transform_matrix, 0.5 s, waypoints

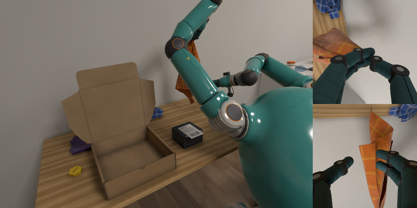R 447 57 1044, 93 20 -32, -21 98 -1, 40, tips 0 -29 145, 12 27 147, -12 27 146. L 543 142 1300, 73 13 -67, 68 -6 73, 0, tips 0 4 142, 12 8 141, -12 -1 145. Base. Camera -398 628 1362, 89 -25 -39, -30 -95 -9
right matrix: -0.316 -0.209 0.926 0.447 -0.074 0.978 0.196 0.057 -0.946 -0.007 -0.324 1.044; gripper: 0.040; thumb: 0.000 -0.029 0.145; index: 0.012 0.027 0.147; middle: -0.012 0.027 0.146
left matrix: -0.055 0.681 0.730 0.543 0.989 -0.063 0.134 0.142 0.137 0.729 -0.670 1.300; gripper: 0.000; thumb: 0.000 0.004 0.142; index: 0.012 0.008 0.141; middle: -0.012 -0.001 0.145
base: 0.000 0.000 0.000

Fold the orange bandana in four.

right matrix: -0.305 -0.077 0.949 0.446 -0.022 0.997 0.074 0.075 -0.952 0.002 -0.306 1.046; index: 0.012 0.028 0.147; middle: -0.012 0.028 0.146
left matrix: -0.055 0.681 0.730 0.543 0.989 -0.064 0.133 0.142 0.137 0.730 -0.670 1.300; thumb: 0.000 -0.014 0.130; index: 0.012 0.017 0.135; middle: -0.012 0.018 0.134
